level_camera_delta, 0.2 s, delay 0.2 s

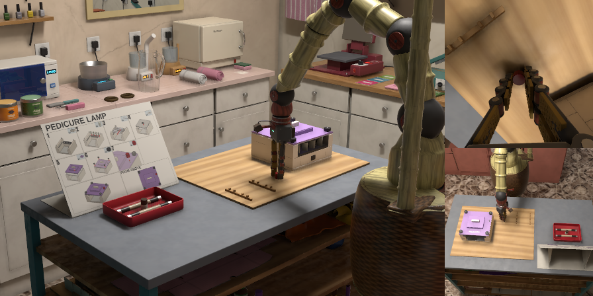R 196 813 2185, -1 100 0, -22 -1 98, 20. Base. Camera 844, 0 31 95, 100 0 0

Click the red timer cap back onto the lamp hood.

R502435511500487500492
